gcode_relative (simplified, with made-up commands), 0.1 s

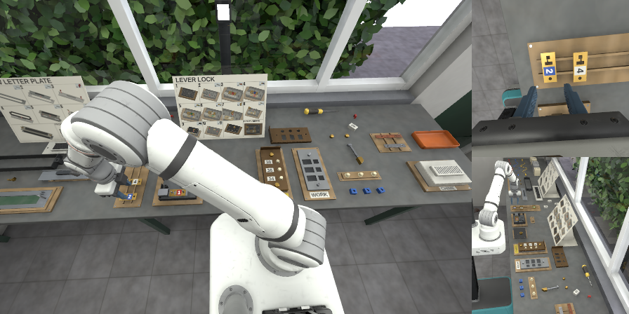R 293 550 85, 1 0 -100, 100 -3 1, 45. Base. Camera -7 146 742, 54 -4 -84, -7 -100 0

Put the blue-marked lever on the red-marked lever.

G91 G1 X0.1 Y6.0 Z-4.7
